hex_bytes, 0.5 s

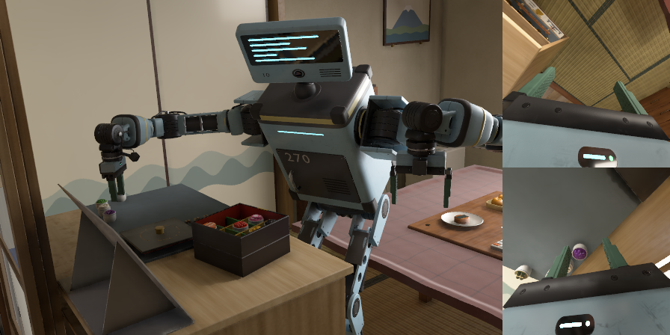R -479 499 1594, 1 100 0, -9 0 -100, 59. L 390 425 1166, 0 100 -1, 93 0 -38, 110. Base. Camera 613, -2 26 97, 100 6 0

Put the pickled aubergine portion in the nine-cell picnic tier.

56665784180880198E775800800800800800800000800800800
